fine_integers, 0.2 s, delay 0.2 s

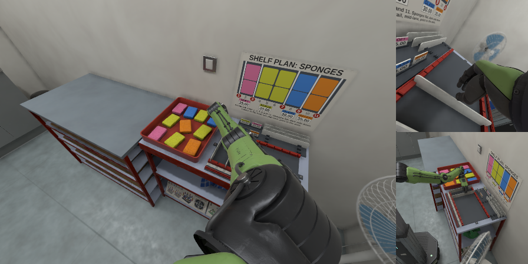R 307 -622 72, -21 -1 -98, -94 -26 20, 13, tips 15 33 124, 24 61 126, 7 60 125, -10 40 66. Base. Head -49 46. Camera 104 -61 716, 46 -52 -72, -75 -66 0
30694,-62196,7184,23819,-18228,-2388,1291,1544,3282,12416,2403,6097,12579,656,6049,12523,-986,3999,6612,0,0,0,-8508,7982

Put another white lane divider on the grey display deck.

27188,-70398,9175,24776,-14823,-1167,1281,1548,3323,12423,2402,6105,12579,655,6057,12521,-984,3982,6608,8,0,4,-8498,7982
